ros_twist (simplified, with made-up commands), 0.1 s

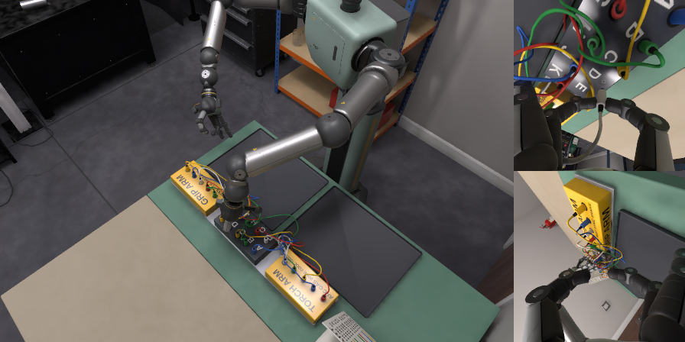R 614 -35 144, 38 78 -50, -69 -12 -71, 23, tips 0 -21 129, 23 102 129, 0 19 131, -23 101 130. L 708 316 100, 11 -16 -98, 62 78 -6, 8, tips 0 16 129, 23 -99 132, 0 -9 131, -23 -104 128. Base. Camera 914 938 1271, -27 -52 -81, -88 47 -1

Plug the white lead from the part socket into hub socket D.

right_twist: {linear: {x: 0.000, y: 0.000, z: 0.000}, angular: {x: 0.00, y: 0.00, z: 0.00}}
right_gripper: {position: 0.023}
right_thumb: {thumb_x: 0.000, thumb_y: 0.000, thumb_z: 0.000}
right_index: {index_x: 0.000, index_y: 0.000, index_z: 0.000}
right_middle: {middle_x: 0.000, middle_y: 0.000, middle_z: 0.000}
right_ring: {ring_x: 0.000, ring_y: 0.000, ring_z: 0.000}
left_twist: {linear: {x: -0.001, y: -0.001, z: -0.023}, angular: {x: 0.00, y: 0.00, z: 0.00}}
left_gripper: {position: 0.000}
left_thumb: {thumb_x: 0.000, thumb_y: 0.000, thumb_z: 0.000}
left_index: {index_x: 0.000, index_y: 0.000, index_z: 0.000}
left_middle: {middle_x: 0.000, middle_y: 0.000, middle_z: 0.000}
left_ring: {ring_x: 0.000, ring_y: 0.000, ring_z: 0.000}
cmd_vel: {linear: {x: 0.000, y: 0.000}, angular: {z: 0.00}}
